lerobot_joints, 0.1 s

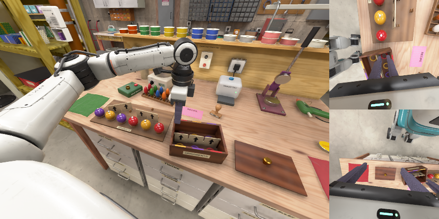R joints 142 52 -100 106 131 -111 59, 332 -242 331, 0 0 -100, 0 100 0, 128. L joints 94 35 -83 94 93 -99 -16, 482 155 119, 1 0 -100, 97 25 0, 20. Torso joints 385. Base. Camera 145 40 463, 68 36 -64, 47 -88 0
{"right_j1.pos": 142.4, "right_j2.pos": 51.9, "right_j3.pos": -99.6, "right_j4.pos": 106.4, "right_j5.pos": 131.0, "right_j6.pos": -110.6, "right_j7.pos": 59.5, "right_grip.pos": 100, "left_j1.pos": 93.6, "left_j2.pos": 34.8, "left_j3.pos": -82.7, "left_j4.pos": 94.2, "left_j5.pos": 93.5, "left_j6.pos": -98.8, "left_j7.pos": -15.7, "left_grip.pos": 15, "t1.pos": 384.9, "forward.pos": 0.0, "left.pos": 0.0, "turn_left.pos": 0.0}

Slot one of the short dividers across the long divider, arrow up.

{"right_j1.pos": 142.4, "right_j2.pos": 51.8, "right_j3.pos": -99.6, "right_j4.pos": 106.2, "right_j5.pos": 131.0, "right_j6.pos": -110.8, "right_j7.pos": 59.4, "right_grip.pos": 100, "left_j1.pos": 93.5, "left_j2.pos": 41.2, "left_j3.pos": -82.7, "left_j4.pos": 94.3, "left_j5.pos": 93.2, "left_j6.pos": -99.3, "left_j7.pos": -23.9, "left_grip.pos": 15, "t1.pos": 384.1, "forward.pos": -0.2, "left.pos": 0.0, "turn_left.pos": 0.0}
